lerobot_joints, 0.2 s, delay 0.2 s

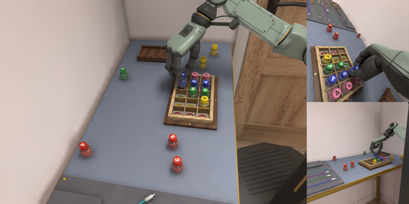R joints -50 0 117 36 -92 -48, 242 401 82, -6 7 -100, -30 95 9, 13, tips 19 40 149, 31 72 150, 8 72 149, -14 52 68. Torso joints 634. Base. Camera -350 592 574, 70 -9 -71, -21 -97 -8
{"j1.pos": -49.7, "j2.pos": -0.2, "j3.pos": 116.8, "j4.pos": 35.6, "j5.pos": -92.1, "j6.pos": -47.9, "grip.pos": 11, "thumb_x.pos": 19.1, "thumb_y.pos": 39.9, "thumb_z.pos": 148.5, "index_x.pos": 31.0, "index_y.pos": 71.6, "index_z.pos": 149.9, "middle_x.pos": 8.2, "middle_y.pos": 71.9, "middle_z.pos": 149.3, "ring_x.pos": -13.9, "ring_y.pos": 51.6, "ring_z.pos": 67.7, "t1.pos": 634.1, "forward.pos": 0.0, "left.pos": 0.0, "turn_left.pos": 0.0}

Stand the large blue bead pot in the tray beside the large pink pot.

{"j1.pos": -49.7, "j2.pos": -1.1, "j3.pos": 114.3, "j4.pos": 35.6, "j5.pos": -89.3, "j6.pos": -50.0, "grip.pos": 0, "thumb_x.pos": 20.2, "thumb_y.pos": 50.8, "thumb_z.pos": 145.7, "index_x.pos": 29.5, "index_y.pos": 64.1, "index_z.pos": 147.4, "middle_x.pos": 8.0, "middle_y.pos": 68.0, "middle_z.pos": 147.7, "ring_x.pos": -13.9, "ring_y.pos": 50.8, "ring_z.pos": 68.1, "t1.pos": 634.2, "forward.pos": 0.1, "left.pos": 0.0, "turn_left.pos": 0.0}
